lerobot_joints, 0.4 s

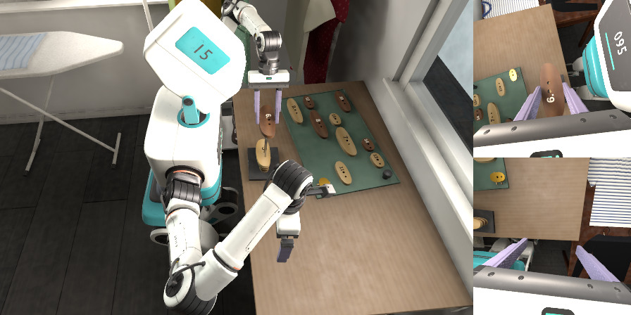R joints 153 66 -113 108 -55 115 -135, 320 -340 1092, 0 0 -100, 0 -100 0, 128. L joints 142 48 -102 121 -41 75 -17, 304 84 1070, 1 -39 -92, -100 -4 0, 55. Torso joints 264. Base. Camera 227 -668 1866, -3 59 -80, 100 2 -2
{"right_j1.pos": 153.0, "right_j2.pos": 66.1, "right_j3.pos": -113.1, "right_j4.pos": 108.4, "right_j5.pos": -54.6, "right_j6.pos": 115.3, "right_j7.pos": -134.8, "right_grip.pos": 100, "left_j1.pos": 141.5, "left_j2.pos": 48.5, "left_j3.pos": -101.9, "left_j4.pos": 120.6, "left_j5.pos": -40.6, "left_j6.pos": 74.9, "left_j7.pos": -17.4, "left_grip.pos": 43, "t1.pos": 264.1, "forward.pos": 0.0, "left.pos": 0.0, "turn_left.pos": 0.0}

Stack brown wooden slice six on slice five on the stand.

{"right_j1.pos": 153.0, "right_j2.pos": 66.1, "right_j3.pos": -113.1, "right_j4.pos": 108.4, "right_j5.pos": -54.6, "right_j6.pos": 115.3, "right_j7.pos": -134.8, "right_grip.pos": 100, "left_j1.pos": 140.1, "left_j2.pos": 49.1, "left_j3.pos": -102.3, "left_j4.pos": 123.5, "left_j5.pos": -42.3, "left_j6.pos": 72.2, "left_j7.pos": -16.2, "left_grip.pos": 33, "t1.pos": 264.1, "forward.pos": 0.0, "left.pos": 0.0, "turn_left.pos": 0.0}
